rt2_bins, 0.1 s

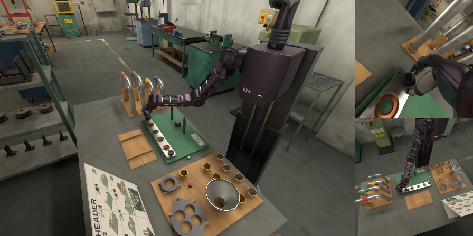R 327 -578 47, 0 0 -100, -9 -100 0, 37, tips 10 13 105, 20 63 105, 5 63 105, -9 34 55, -18 33 50. Base. Camera 785 266 741, -53 -60 -60, -76 65 1

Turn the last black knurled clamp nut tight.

0 131 135 128 129 129 130 146 128 128 128 128 128 128 128 128 128 128 128 128 128 128 128 128 128 128
